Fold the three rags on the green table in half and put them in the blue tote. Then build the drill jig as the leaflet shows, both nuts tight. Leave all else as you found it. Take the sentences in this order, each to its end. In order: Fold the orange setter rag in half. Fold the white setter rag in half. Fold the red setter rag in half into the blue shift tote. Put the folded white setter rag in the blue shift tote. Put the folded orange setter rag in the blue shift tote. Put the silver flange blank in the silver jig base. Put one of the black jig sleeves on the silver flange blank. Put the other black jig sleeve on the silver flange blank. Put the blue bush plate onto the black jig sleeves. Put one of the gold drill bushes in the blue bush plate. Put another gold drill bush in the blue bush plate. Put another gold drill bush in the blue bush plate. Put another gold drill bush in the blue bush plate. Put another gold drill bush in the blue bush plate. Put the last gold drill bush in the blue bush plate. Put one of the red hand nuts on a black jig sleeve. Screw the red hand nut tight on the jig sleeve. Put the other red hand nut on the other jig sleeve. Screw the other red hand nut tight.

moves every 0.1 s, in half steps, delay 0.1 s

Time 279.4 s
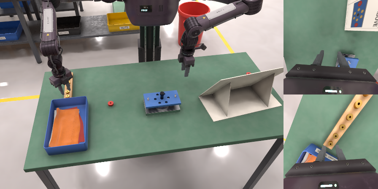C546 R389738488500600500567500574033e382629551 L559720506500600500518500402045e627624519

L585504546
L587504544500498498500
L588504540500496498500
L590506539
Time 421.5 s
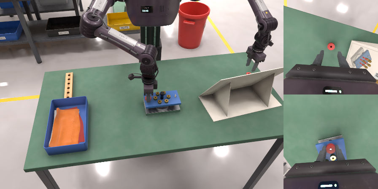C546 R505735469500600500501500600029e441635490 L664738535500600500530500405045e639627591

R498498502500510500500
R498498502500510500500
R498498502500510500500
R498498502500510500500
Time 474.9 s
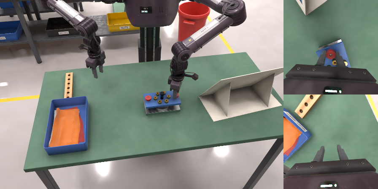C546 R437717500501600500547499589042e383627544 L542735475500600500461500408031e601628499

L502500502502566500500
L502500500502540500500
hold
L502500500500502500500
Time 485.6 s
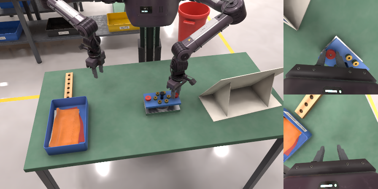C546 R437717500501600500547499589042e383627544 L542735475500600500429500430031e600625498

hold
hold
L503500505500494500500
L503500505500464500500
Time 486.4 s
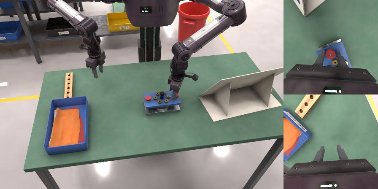C546 R437717500501600500547500589042e383627544 L542735474500600500471500404039e601628499

L502500502500418500500e505520503
L502500502500418500500
L502498502500420498500
L502498502500420498500e504516503
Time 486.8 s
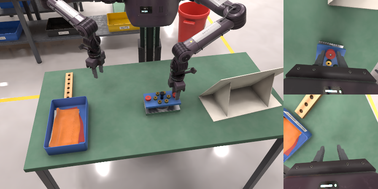C546 R437717500501600500547499589042e383627544 L542735474500600500533500405039e603633500

L502498502500418500500
L502500502500418500500
L504500503500426500500e502512502
L502500502498454500500
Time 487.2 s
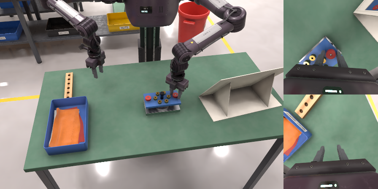C546 R437717500501600500547499589042e383627544 L542735475500600501581500442039e604637501

hold
L502498502500498500500
L502498502500500500461
hold
hold
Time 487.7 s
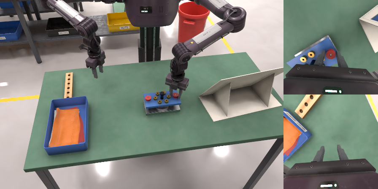C546 R437717500501600500547499589042e383627544 L542735474500600500589500454039e604637501

hold
hold
hold
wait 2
L502498502500530500500
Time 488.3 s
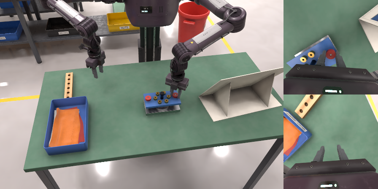C546 R437717500501600500546499589042e383627544 L542735474500600500588500453030e604637501

L502498502502560502500
L502498502502570502500
L502498502500570500500
L502498502500570500500e493482494
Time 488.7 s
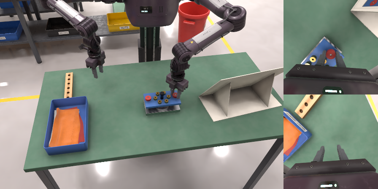C546 R437717500501600500547499589042e383627544 L542735474500600500567500426030e604636501

L502498502500568500500
L502498502500476500500
hold
hold
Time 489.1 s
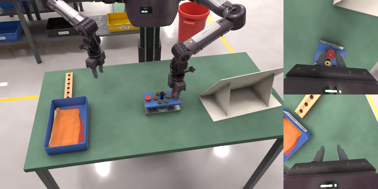C546 R437717500501600500547499589042e383627544 L542735474500600500547500412031e603634500

L504500503
hold
L504500503500504500500
L504500503500510500500
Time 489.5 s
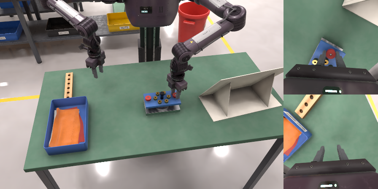C546 R437717500501600500547500589042e383627544 L542735474500600500554500416030e603635501

L504500503500518500500
L504500503500522500500
L502500502500518500500
L502500502500514500500
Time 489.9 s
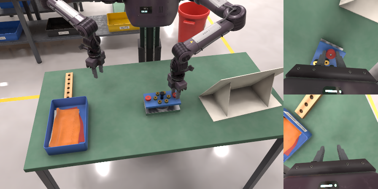C546 R437717500501600500547500589042e383627544 L542735475500600500546500411031e604635501

L502500502500510500500
L502500502500508500500
L502500502500508500500
L502500502500508500500
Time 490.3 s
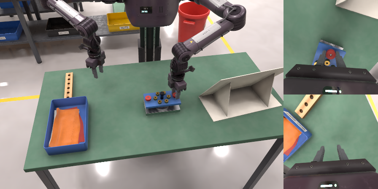C546 R437717500501600500546499589042e383627544 L542735475500600501541500409031e603634500

L502500502500512502500
L502500502500516502500
L502500502500518500500
L502500502500520500500
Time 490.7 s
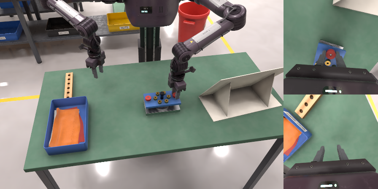C546 R437717500501600500547499589042e383627544 L542735475500600500534500406031e603634500

L502500502500520500500
L502498502500520500500
L502498502500520500500
L502498500500520500500
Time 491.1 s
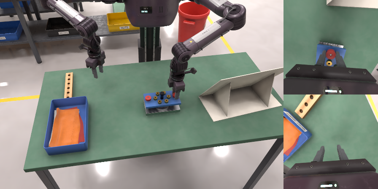C546 R437717500501600500547499589042e383627544 L542735475500600501520500402031e603633500

L502498502500518500500e495490497
L502498502498518502500
L502498500498520502500
L502498502500518500500
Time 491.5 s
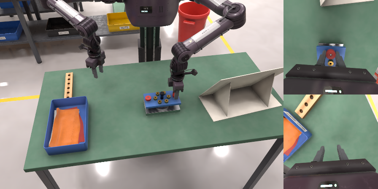C546 R437717500501600500547499589042e383627544 L542735475500600500507500400030e602632500

L502498500500518500500
L502500500500518500500
L504500501500518500500
L504498501500520500500
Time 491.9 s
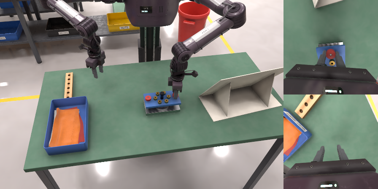C546 R437717500501600500547499589042e383627544 L542735475500600500493500400029e602631500

L504498501500518500500
L504498501500514500500
L504500501500510500500
L502500500498510500500
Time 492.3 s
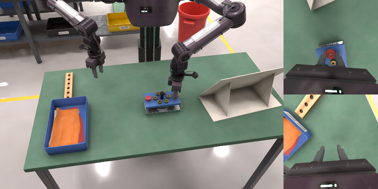C546 R437717500501600500547499589042e383627544 L542735475500600501483501401029e602631500

L502500500498510500500
L502498500500510500500
L502498500500510500500
L502498500500510500500
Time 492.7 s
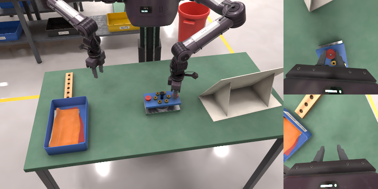C546 R437717500501600500547500589042e383627544 L542735475500600500478500402029e602630499

L502498500500510500500
L502498500500510500500
L502498500500510500500
L502498500500510500500
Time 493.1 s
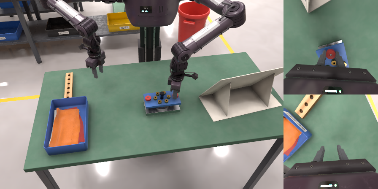C546 R437717500501600500547499589042e383627544 L542735475500600500474501403029e601630499

hold
L502498500500506500500
hold
hold
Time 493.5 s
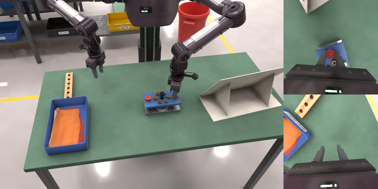C546 R437717500501600500547499589042e383627544 L542735475500600501471501404029e601630499

L502498500500504500513
hold
hold
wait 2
L504500503
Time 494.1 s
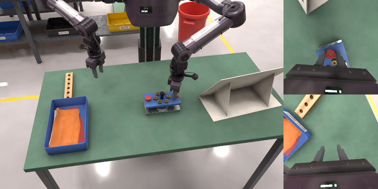C546 R437717500501600500547499589042e383627544 L542735474500600500470501405041e601630499

L503494505
L501482504
L501466504e506476501
L503452507
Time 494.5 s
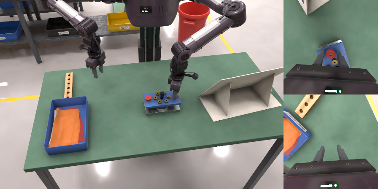C546 R437717500501600500547499589042e383627544 L542734475501600501469501405042e602629499

L509444516500498500500
L517438534500494502500
L532446552500486500500
L542468566500478500500
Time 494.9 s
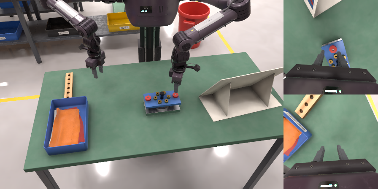C546 R437717500501600500547499589042e383626544 L544722478500600500472500404042e607622502

L548486573500474500500
L555492572500474500500e559498549
L557496569500474500500e560500555
L560498565500476500500e562502564
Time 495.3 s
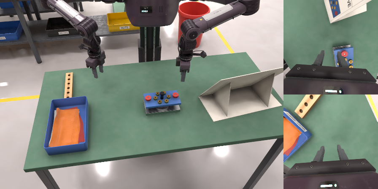C546 R437717500501600500546499589042e383627544 L554717493500600500490500401042e619621512

L559498561500478500500
L553500552500482500500
L543500541502486500500
L531500529502490500500
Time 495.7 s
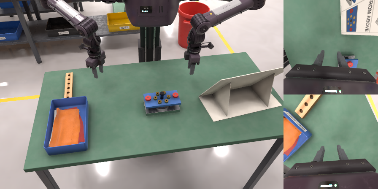C546 R437717500501600500547500589042e383627544 L566717506499600499507499400042e632623527

L519500518500494498500
hold
L501500504500500500500
hold
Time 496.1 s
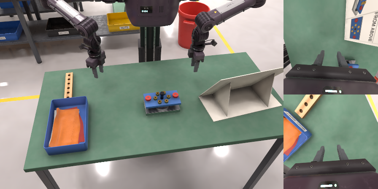C546 R437717500501600500547500589042e383627544 L571717510500600500512500401042e636624534

hold
L502498502
hold
hold
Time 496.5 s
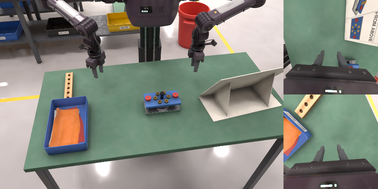C546 R437717500501600500547499589042e383627544 L571717510500600500512500401042e636624534

hold
hold
hold
hold
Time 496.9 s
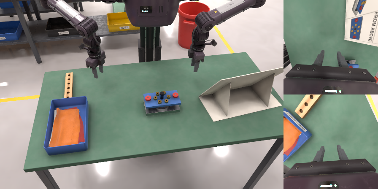C546 R437717500501600500547499589042e383627544 L571717510500600500512500401042e636624534

done
